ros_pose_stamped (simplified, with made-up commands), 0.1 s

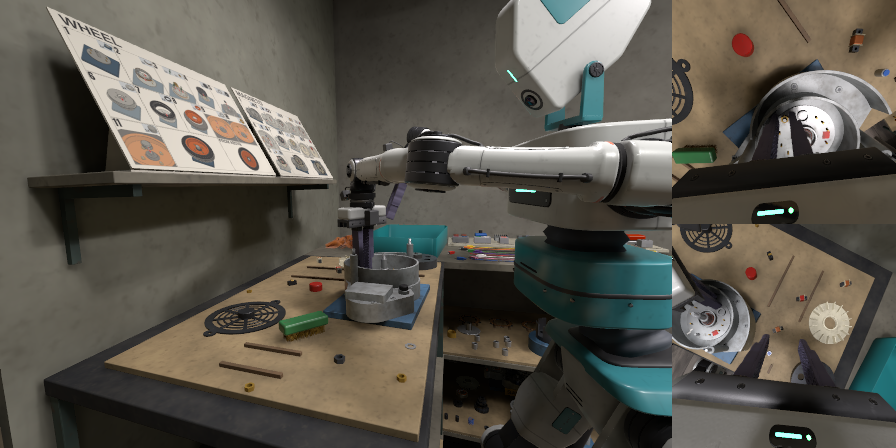R 428 -321 1063, 37 5 -93, 14 -99 0, 54. L 494 -101 937, 0 0 -100, -67 -74 0, 19. Base. Camera 413 709 1153, 18 -98 -11, -98 -18 -3
right_pose: {position: {x: 0.4283, y: -0.3209, z: 1.0628}, orientation: {x: -0.979, y: -0.070, z: -0.190, w: 0.012}}
right_gripper: {position: 0.0543}
left_pose: {position: {x: 0.4937, y: -0.1007, z: 0.9374}, orientation: {x: 0.933, y: -0.361, z: 0.002, w: 0.001}}
left_gripper: {position: 0.0190}
base: {forward: 0.0000, left: 0.0000, turn_left: 0.000}

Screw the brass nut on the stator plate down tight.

right_pose: {position: {x: 0.4284, y: -0.3209, z: 1.0628}, orientation: {x: -0.979, y: -0.070, z: -0.190, w: 0.012}}
left_pose: {position: {x: 0.4933, y: -0.1011, z: 0.9408}, orientation: {x: 0.991, y: -0.131, z: 0.002, w: 0.000}}
base: {forward: -0.0001, left: 0.0000, turn_left: 0.000}
